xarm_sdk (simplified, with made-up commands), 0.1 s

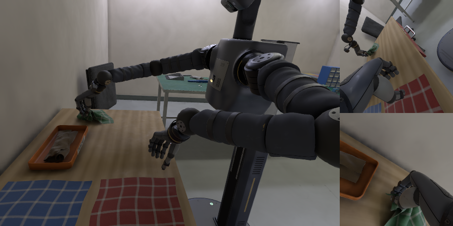R 697 -259 860, 0 0 -100, 99 -16 0, 0, tips 15 37 125, 21 51 126, 5 49 126, -12 47 122, -28 49 110. L 351 197 883, 26 0 -97, -7 100 -1, 44, tips 15 -17 124, 21 -76 125, 4 -76 125, -13 -76 122, -28 -79 109. Base. Camera 460 771 1279, -19 -91 -36, -98 17 9
right.set_servo_cartesian([696.7, -258.6, 859.7, 180.0, 0.1, 80.5])
right.set_gripper_position(0)
right.move_thumb(15.0, 37.3, 124.8)
right.move_index(21.3, 50.5, 125.7)
right.move_middle(4.7, 48.9, 125.9)
right.move_ring(-12.4, 46.8, 121.9)
right.move_little(-27.9, 48.8, 109.6)
left.set_servo_cartesian([350.6, 196.8, 882.8, -179.1, 15.0, -175.6])
left.set_gripper_position(388)
left.move_thumb(15.3, -17.5, 124.3)
left.move_index(20.8, -76.2, 125.1)
left.move_middle(4.0, -76.5, 125.1)
left.move_ring(-12.7, -76.3, 121.8)
left.move_little(-27.8, -78.6, 109.4)
base.move(0.0, 0.0, 0.0)

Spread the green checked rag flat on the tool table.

right.set_servo_cartesian([695.2, -260.3, 865.3, 179.5, 0.1, 81.5])
right.set_gripper_position(4)
right.move_thumb(16.7, 54.3, 118.7)
right.move_index(19.6, 40.6, 121.8)
right.move_middle(4.4, 43.9, 123.2)
right.move_ring(-12.4, 47.5, 121.8)
right.move_little(-27.5, 49.2, 109.6)
left.set_servo_cartesian([351.2, 197.6, 884.2, -178.8, 14.4, -174.8])
left.move_thumb(15.4, -16.5, 124.3)
left.move_index(20.8, -76.3, 125.1)
left.move_middle(4.0, -76.6, 125.0)
left.move_ring(-12.7, -77.3, 121.7)
left.move_little(-27.8, -79.6, 109.4)
base.move(-0.1, 0.0, 0.0)
